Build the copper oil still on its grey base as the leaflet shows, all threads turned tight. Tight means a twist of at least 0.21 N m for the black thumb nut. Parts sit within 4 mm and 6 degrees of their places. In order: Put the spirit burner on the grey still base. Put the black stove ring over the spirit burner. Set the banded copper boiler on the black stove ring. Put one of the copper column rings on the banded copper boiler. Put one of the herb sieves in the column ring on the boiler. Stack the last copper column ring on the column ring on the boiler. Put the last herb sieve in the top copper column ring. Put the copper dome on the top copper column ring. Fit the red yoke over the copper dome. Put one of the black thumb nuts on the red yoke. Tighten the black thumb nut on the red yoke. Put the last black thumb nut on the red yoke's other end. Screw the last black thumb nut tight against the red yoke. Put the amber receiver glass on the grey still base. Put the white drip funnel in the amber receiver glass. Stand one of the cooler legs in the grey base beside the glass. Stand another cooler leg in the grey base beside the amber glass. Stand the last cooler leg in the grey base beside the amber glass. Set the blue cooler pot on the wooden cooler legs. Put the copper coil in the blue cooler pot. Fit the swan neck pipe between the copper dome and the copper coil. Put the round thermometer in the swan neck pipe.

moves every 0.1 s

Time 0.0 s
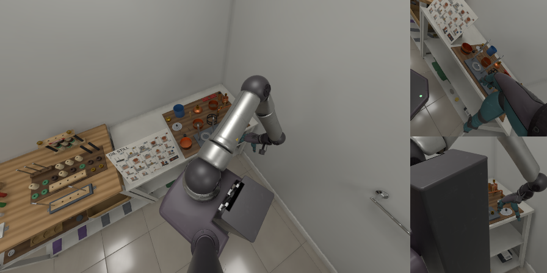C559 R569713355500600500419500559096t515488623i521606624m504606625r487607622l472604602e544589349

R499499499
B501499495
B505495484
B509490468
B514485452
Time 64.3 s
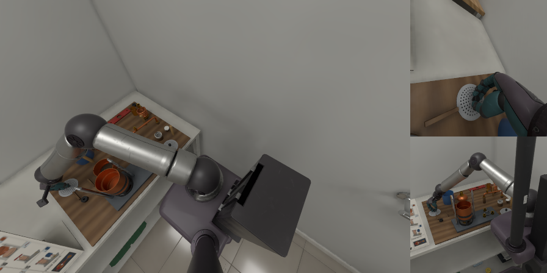C559 R322689286499599510401500488008t515534624i524557625m506557625r490540562l479540556e420585302

R501493500r500500497l500500498
R501483500r500500497l500500498
R501467500
R502450500r500501498l500501498
R504435502500505500500r500501498l500501498
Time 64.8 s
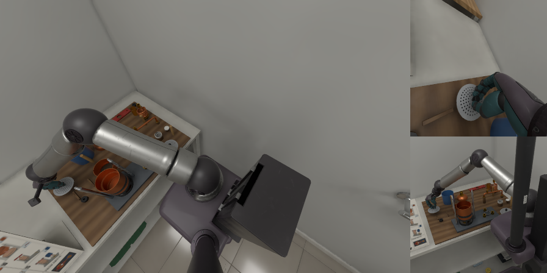C559 R322679286498599510401500488008t515533624i524557625m506556625r490540558l478540553e422580303

R509424505500516500500t501511497i499494498m500495498
R520424512500526500500t501513496i498493498m500494498r500501499l500501499
R535431520500534500500t501514496e534439468
R550446530500538500500i498492498m500493497r499502499
R562461539500540500500i499491497
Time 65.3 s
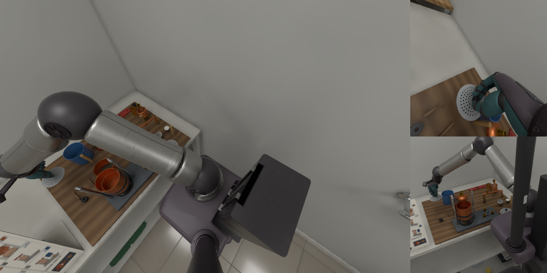C559 R332654293502600510403500525008t515534624i524557626m506556625r490542556l478542551e433559295

R571474540500541500500
R578481535500541500500
R582484522500541500500
R584485508500541499500
R584485492501541499500e539474475
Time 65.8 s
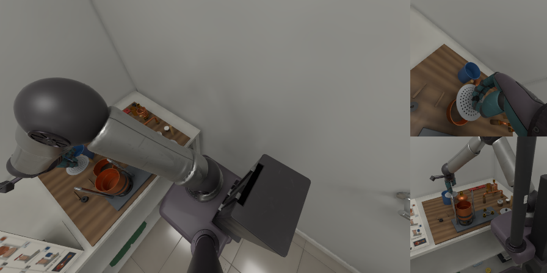C559 R362646302506600506430500571007t515534624i525556625m506556625r490543556l478542551e449542283

R582486478501541499500
R579487468501541499500
R576488462500540499500
R565496465500535499500
R547510475500526499500
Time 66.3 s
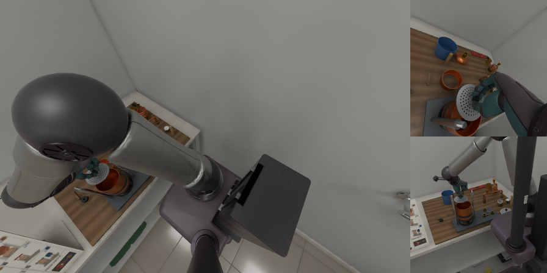C559 R390642290508600503475500597007t515534624i525556625m506556625r490543556l478542551e463535275

R528518486500516499500
R513517494
hold
R503503499500501499500
hold
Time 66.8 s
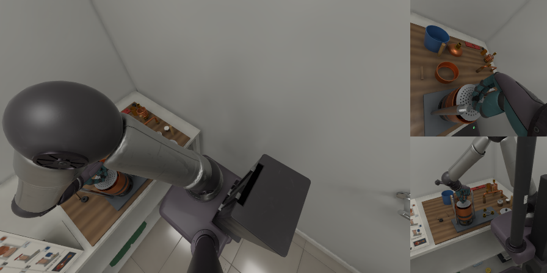C559 R395647288509600502485500599007t515534624i525556625m506556625r490543556l478542551e461536273

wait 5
R501499500
hold
hold
Rt502514495i497492497
R502501499501500501500
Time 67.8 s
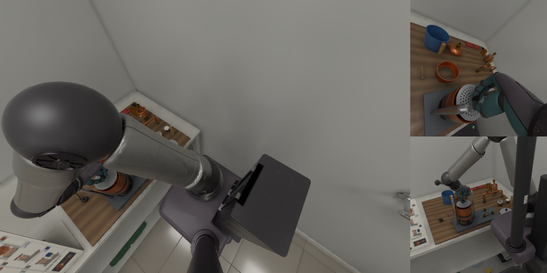C559 R395647287510599502485500599007t515534624i524556625m506556625r490543556l478542551e461536273

R502502498503500502500
R502505498
R502506498502500502500
R502507500
R502507500
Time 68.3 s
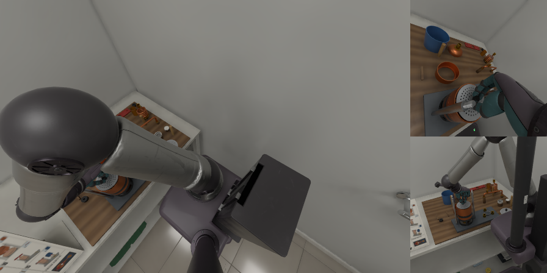C559 R395649287508600504485497599007t515534624i524556626m506556625r490543556l478542551e460537272

R502507500
R501507500
R501507500
R501507500
R502507500
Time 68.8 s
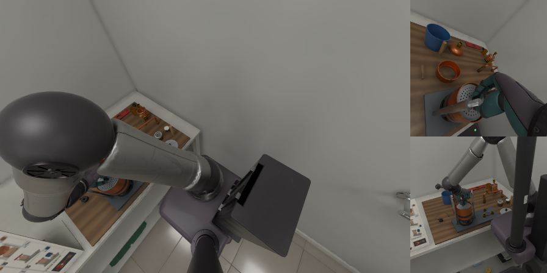C559 R395652287508600504485497599007t515534624i524556626m506556625r490543556l478542551e458538271

R502507501
R502507501
R501507501
R501507500
R501507500
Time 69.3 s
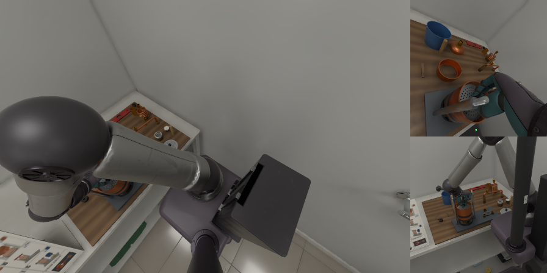C559 R395656287508600504485497599007t515534624i524556626m506556625r490543556l478542551e456539270

R501507500
R501507500
R501507500
R501507500
R502507501
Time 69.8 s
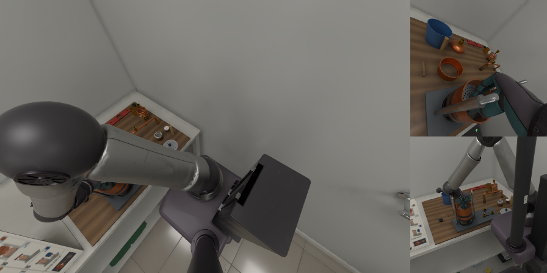C559 R395659287508600504485497599007t515534624i524556625m506556625r490543556l478542551e454540270

hold
R501499500
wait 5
Rt502512497i499493498m499495498
R502499501t501505499i499497499m500498499
Rt500499500i500501500m500501500
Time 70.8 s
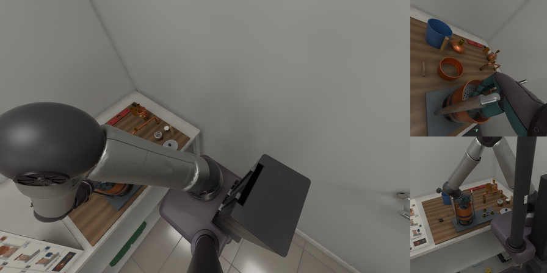C559 R395659287508600504485497599008t515533624i524557626m506556625r490543556l478542551e454540270

Rt500497500i500503500m501503500
Rt500496500i500504500m500505500
Rt500491500i500511500m500512500r500500503l501498502
Rt500493500r500499504l501498503
Rt500497500i500506500m500506500r500498507l500498505
